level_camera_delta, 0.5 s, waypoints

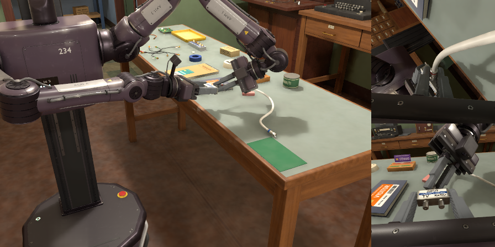R 64 432 1063, 85 23 47, 49 0 -87, 54. L 99 437 1082, -86 48 17, 31 77 -56, 11. Camera 1312, -1 47 88, 100 2 0

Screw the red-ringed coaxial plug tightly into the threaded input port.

R500499500500500500490 L499500500462500479490
